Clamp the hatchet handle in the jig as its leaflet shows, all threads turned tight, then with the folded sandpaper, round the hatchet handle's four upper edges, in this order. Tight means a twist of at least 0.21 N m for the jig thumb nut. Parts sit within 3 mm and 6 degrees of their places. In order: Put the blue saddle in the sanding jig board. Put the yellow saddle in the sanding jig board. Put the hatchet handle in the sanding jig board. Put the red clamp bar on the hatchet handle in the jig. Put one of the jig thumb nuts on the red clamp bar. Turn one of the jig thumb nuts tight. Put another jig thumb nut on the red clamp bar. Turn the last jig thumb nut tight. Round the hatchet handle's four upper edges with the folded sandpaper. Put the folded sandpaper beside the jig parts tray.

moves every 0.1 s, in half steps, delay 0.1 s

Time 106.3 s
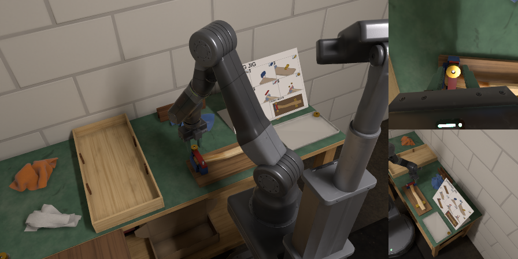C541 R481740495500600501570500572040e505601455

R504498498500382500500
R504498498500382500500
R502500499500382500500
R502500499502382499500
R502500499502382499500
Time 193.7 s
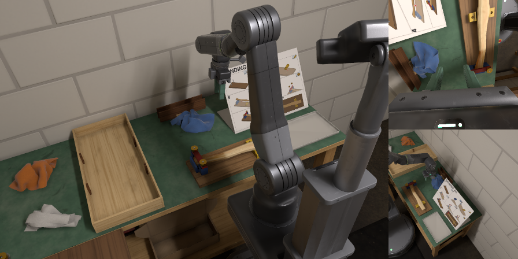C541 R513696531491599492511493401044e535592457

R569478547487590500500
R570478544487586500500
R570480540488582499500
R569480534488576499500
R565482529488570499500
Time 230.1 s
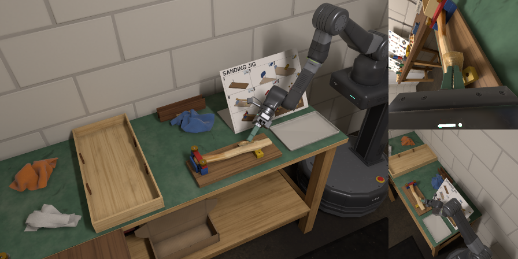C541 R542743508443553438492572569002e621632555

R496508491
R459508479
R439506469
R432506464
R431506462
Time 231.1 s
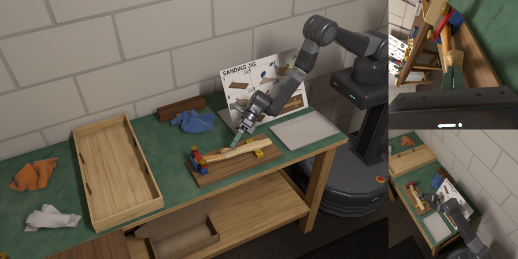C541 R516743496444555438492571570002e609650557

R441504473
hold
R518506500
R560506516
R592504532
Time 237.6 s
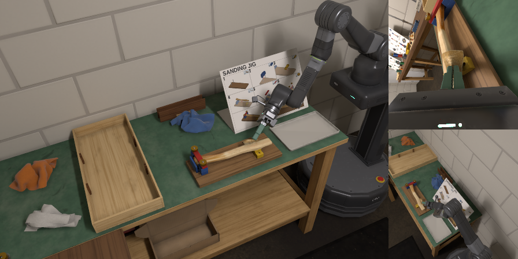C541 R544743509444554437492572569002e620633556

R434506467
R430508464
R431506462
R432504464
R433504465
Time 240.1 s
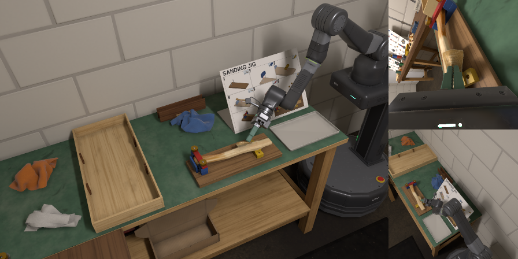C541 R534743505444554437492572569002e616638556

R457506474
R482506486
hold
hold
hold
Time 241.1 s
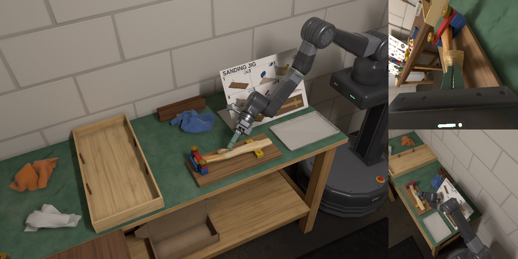C541 R513743495445555437492572569002e608651557

R446504475
R484506490
R529506506
R572504521
R599504533
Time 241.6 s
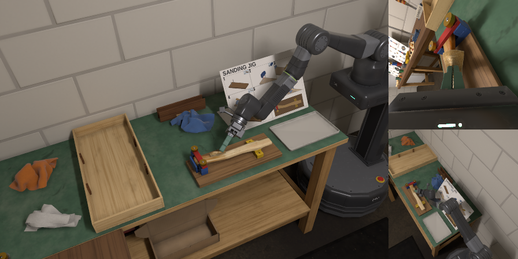C541 R513743495444554437492572569002e608651557

R607506540
R607508540
R599508535
R590508531
R577508523
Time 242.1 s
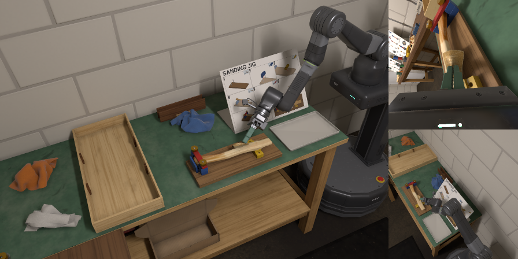C541 R538743506443553437492572569002e618635556

R562508515
R529508504
R494506492
R473506484
R465506481
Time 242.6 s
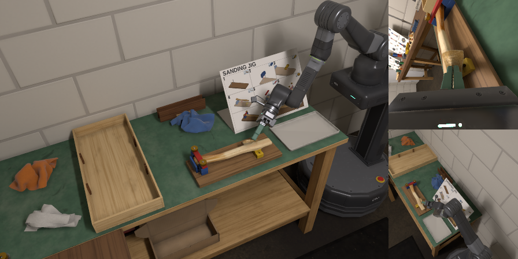C541 R542743508444554437492572569002e620633556

R488506488
R518506500
R537506507
R542504509
R519504502
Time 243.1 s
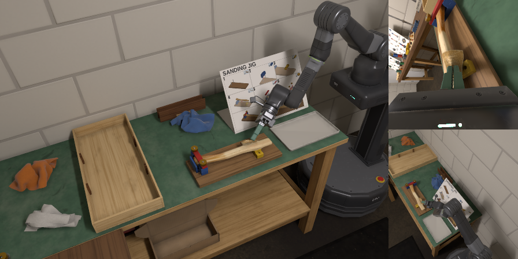C541 R545743509444554437492572569002e621632556

R487504491
R468504484
R467506482
R499506494
R539506508
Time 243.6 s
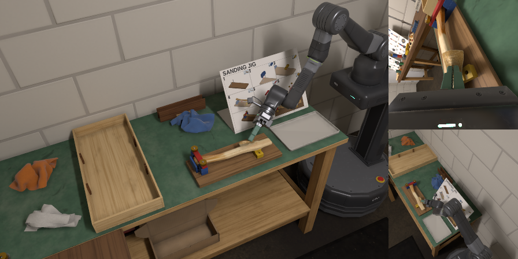C541 R540743507444554437492572569002e619633556

R553506510
R545506507
R527506501
hold
hold
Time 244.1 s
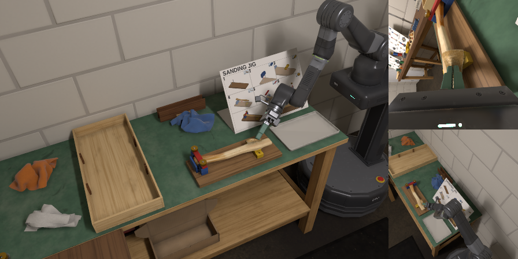C541 R548744510444554437492572569002e622630555

hold
R513504498
R529504504
R543504511
R549504514
R535504508
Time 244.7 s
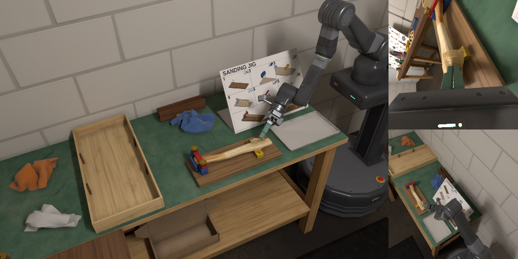C541 R554744512444554437492572569002e624628555

R500504496
R473504484
R459504479
R470504483
R505504496
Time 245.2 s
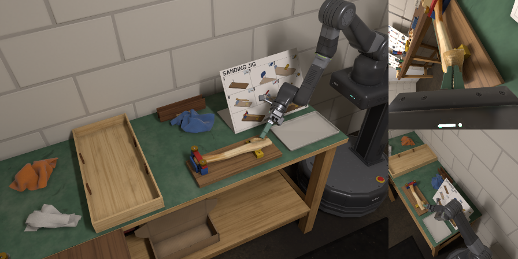C541 R551744510444554437492572569002e623630555

R535504508
R548504513
R537502507
R502504495
R473504484
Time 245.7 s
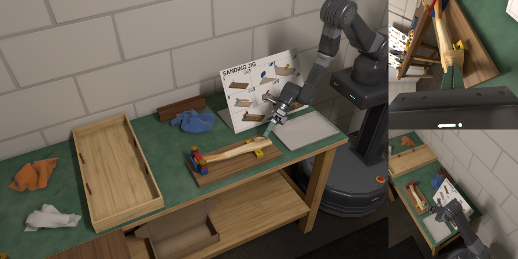C541 R557744512444554437492572569002e625628555

R458504478
R470504483
R505504496
R534504506
R547504511
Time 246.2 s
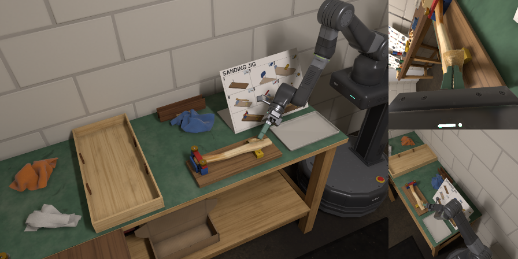C541 R552744511444554437492572569002e624629555

R535504508
R502504495
R473504484
R459504479
R470504483
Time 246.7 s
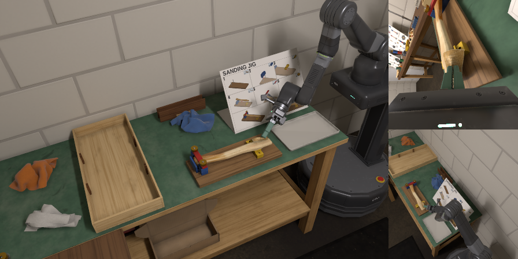C541 R553744511444554437492572569002e623629555

R505504496
R534504506
R547504511
R535504508
R502504495
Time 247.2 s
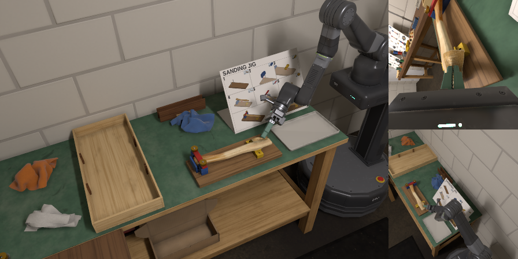C541 R556744512444554437492572569002e625628555

R473504484
R459504479
R470504483
R505504496
R534504506
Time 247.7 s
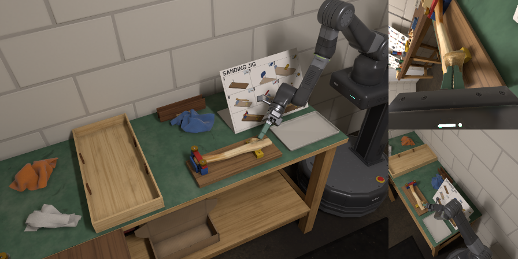C541 R550744510445555437492572569002e623629555

R545504512
R535504508
R502504495
R474504483
R459504479
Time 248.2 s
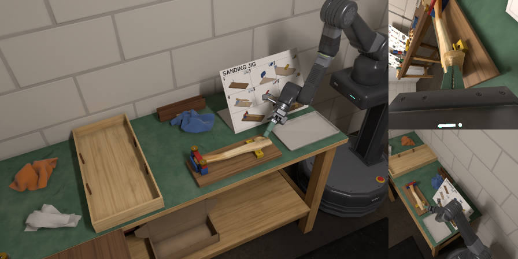C541 R555744512444554437492572569002e624628555

R470504483
R505504496
R534504506
R547504511
R537504507
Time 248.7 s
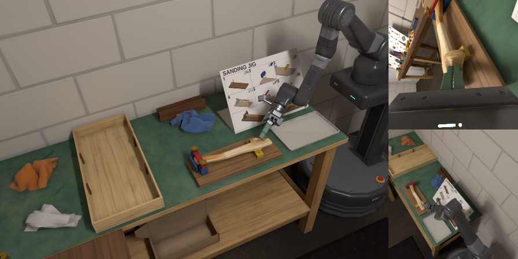C541 R554744511444554437492572569002e624628555

R503504496
R473504484
R458504478
R470504483
R505504496
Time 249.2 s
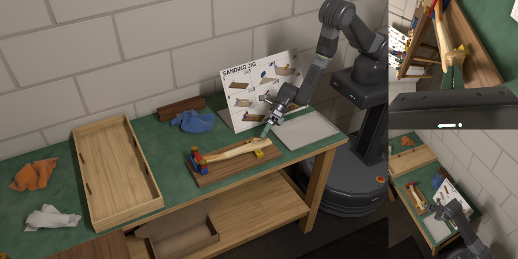C541 R551744510444554437492572569002e623630555

R534504506
R548504513
R537504509
R502504495
R473504484
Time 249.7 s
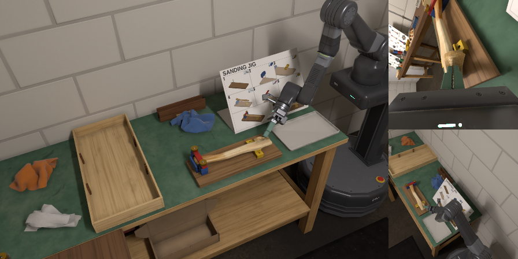C541 R557744512444554437492572569002e625628555

R458504478
R462504480
R481504487
hold
R498506492
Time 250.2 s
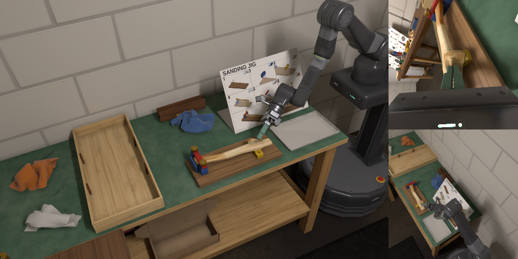C541 R549744510444554437492572569002e622630555

hold
R506506495504496505500
R524504500513488514500
R544504504520482519500
R554504506523478520500
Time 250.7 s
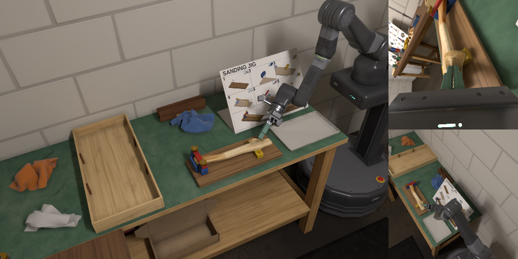C541 R553743510443554438481565574002e624628554

R539506499525476519500
R506506484525476519500
R479508474526476518500
R465508468526474517500
R472508473522478514500
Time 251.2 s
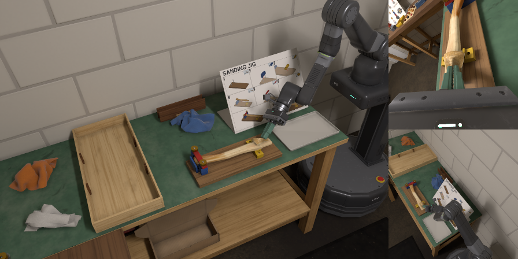C541 R553742508446557438454541579002e625628554

R506510493512488507500
R533510504
R545510512
R536512510
R504512498
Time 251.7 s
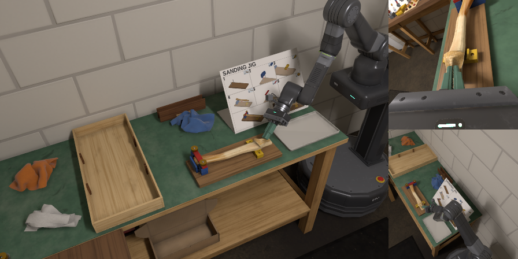C541 R558742509446557438449535578002e627626554

R476512487
R460510481
R468506484
R503506496
R532508507
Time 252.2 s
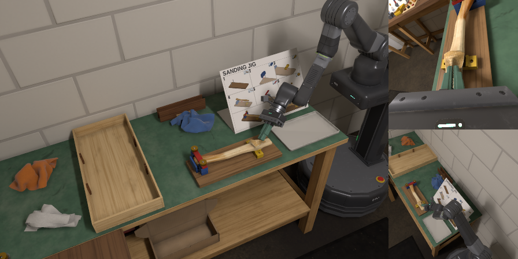C541 R552742507447558439449535578002e625627554

R546508514
R536510512
R502512499
R474510488
R460508481
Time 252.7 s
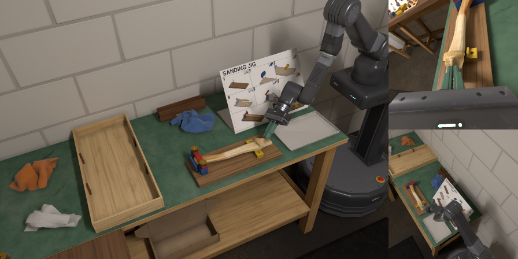C541 R555742508447558439449535578002e626626554

R468506484
R503506496
R533508509502500499500
R546508514
R536510510
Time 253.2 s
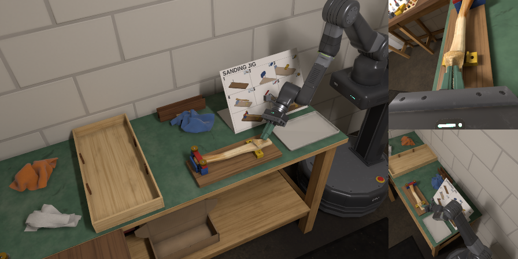C541 R557742508446558439449535578002e627626554

R502510499
R474510488
R460508481
R468506484
R504506498
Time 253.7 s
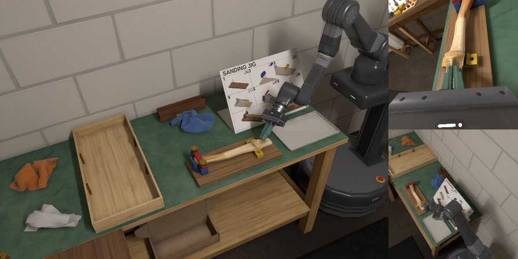C541 R552742506447559439449535579002e625627554

R533508509
R544508514
R535510512
R502510499
R473510490
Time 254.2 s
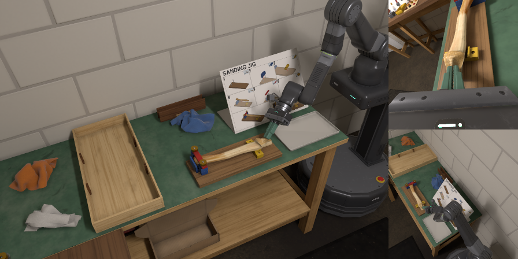C541 R557742508446558439449535578002e627626553

R459508484
R468506489
R503506501
R532508511
R545508516
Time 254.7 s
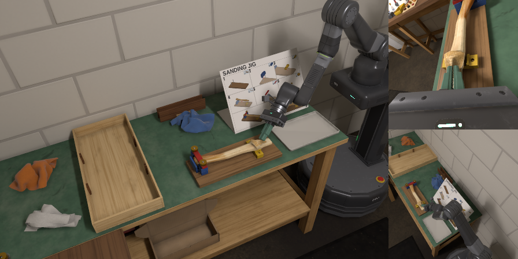C541 R554742507447558439449535578002e627626554

R533510513
R501510502
R473508490
R457508485
R468506489
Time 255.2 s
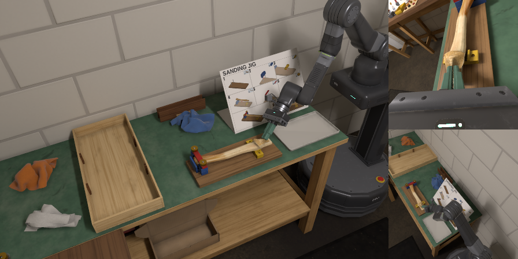C541 R553742507447559439449535578002e626627554

R503506501
R532508511
R545508516
R534510515
R501510502
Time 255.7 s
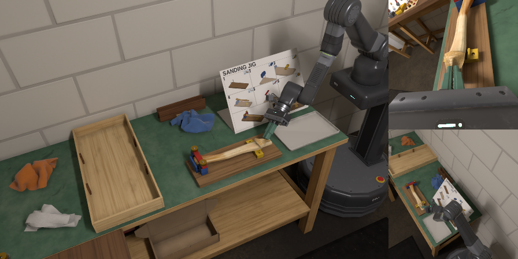C541 R558742508446558439449535578002e628625554

R473510490
R457508485
R468506489
R503506501
R532508511
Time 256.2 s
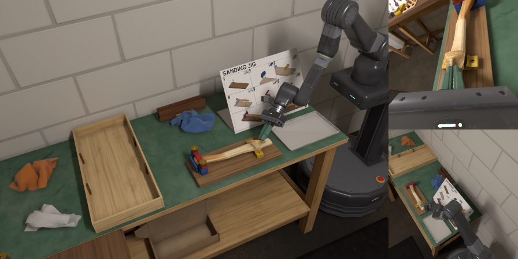C541 R553742507447559439449535578002e626627554

R543508517
R533510513
R501510502
R473510490
R459508484
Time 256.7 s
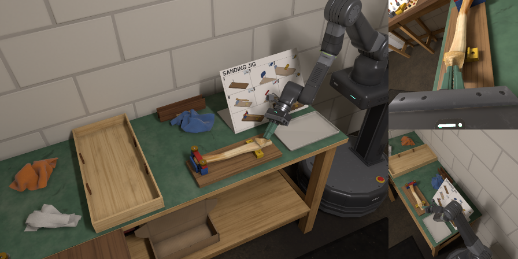C541 R556742508447558439449535578002e627626554

R460506486
R477506493
hold
R499508498
hold
R496504500
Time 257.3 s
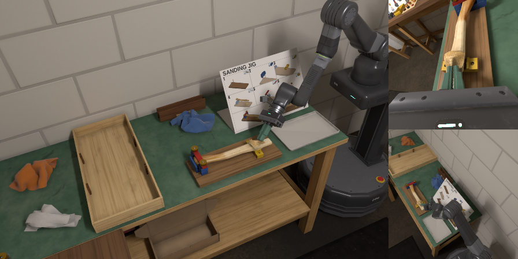C541 R550742506447559439449535578002e625628554

R483494501
R466488498
R453490494
R454498491
R469506490
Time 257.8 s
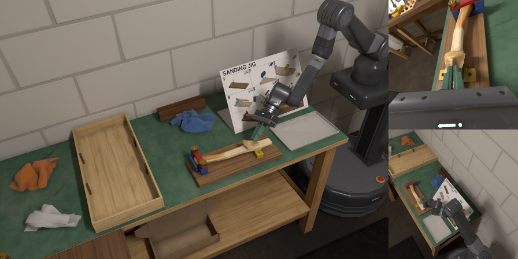C541 R541741504447559439449535578002e621631556

R486510493
R496506497
hold
hold
hold
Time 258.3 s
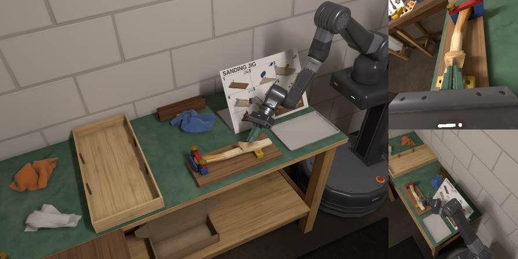C541 R539742503447559439449535578002e620633555

hold
hold
hold
hold
hold
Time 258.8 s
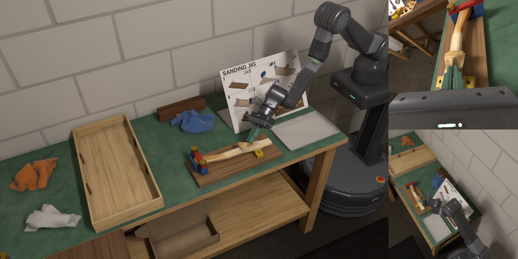C541 R539742503447559439449535578002e620633555

hold
hold
hold
hold
hold
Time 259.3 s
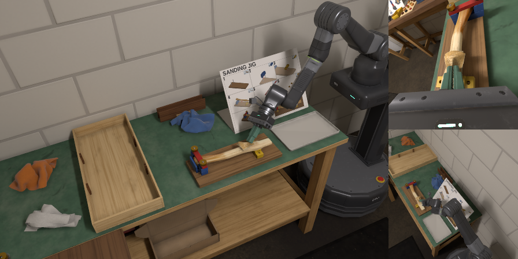C541 R539742503447559439449535578002e620633555

hold
hold
hold
hold
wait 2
R507506501
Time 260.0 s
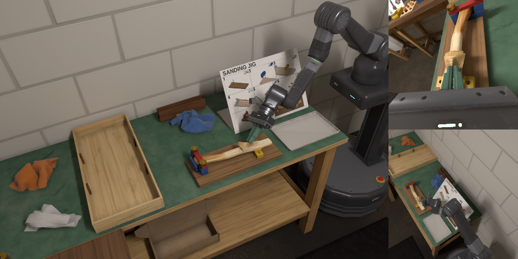C541 R539742503447559439449535578002e620633555

R522506505
R537506509
R544506513
R533506509
R506506499
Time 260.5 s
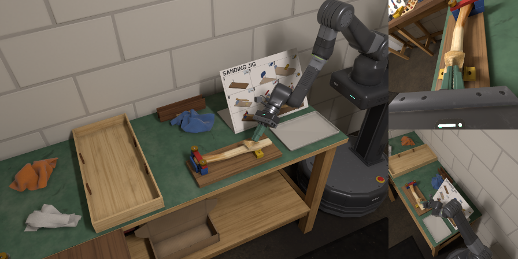C541 R545742505446558439449535578002e623630555

R482508491
R467508487
R472508487
R501508497
R527508505
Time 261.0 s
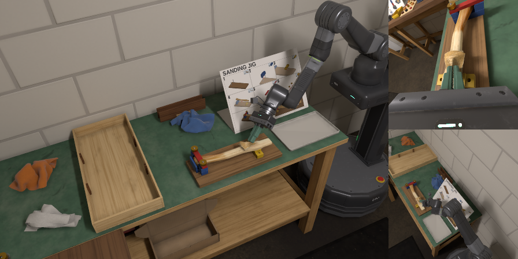C541 R541742504447559439449535578002e621632555

R540508510
R536506510
R507508501
R480508490
R466508485
